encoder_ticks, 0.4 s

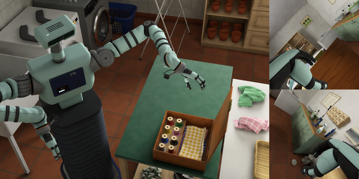R joints 115 81 -114 143 -159 73 -97, 410 -206 355, 21 1 -98, 98 0 21, 36, tips 13 15 105, 18 64 105, 3 63 105. L joints 31 109 -27 108 70 -63 88, 479 540 450, 34 21 -92, -78 -49 -40, 57, tips 12 -5 105, 17 -74 105, 4 -74 105. Torso joints 363. Base. Camera 1334 -252 1550, -64 33 -69, 50 86 -5
3351,2970,745,3676,243,2883,943,36,13,15,105,18,64,105,3,63,105,2400,3286,1739,3277,2845,1331,3049,57,12,-5,105,17,-74,105,4,-74,105,363,0,0,2048

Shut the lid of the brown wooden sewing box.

3351,2971,745,3676,244,2883,942,36,13,15,105,18,64,105,3,63,105,2459,3155,1749,3160,2786,1307,2959,57,13,-5,105,17,-74,105,4,-74,105,363,0,0,2048
